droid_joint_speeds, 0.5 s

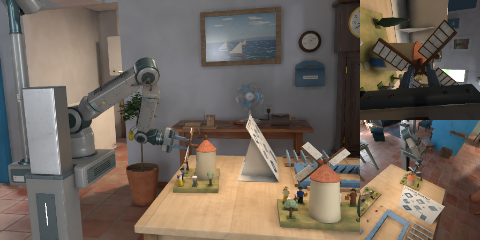R joints -91 -55 -140 139 -155 96 63, 273 -455 985, 9 -97 -22, 3 -22 97, 27. Torso joints 593. Base. Camera -1295 -794 1347, 96 23 -15, 23 -97 -4

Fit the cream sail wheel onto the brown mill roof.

[0.03, -0.02, 0.02, -0.03, -0.03, -0.02, -0.04, 1.00, 0.000, 0.000, 0.000, 0.000]
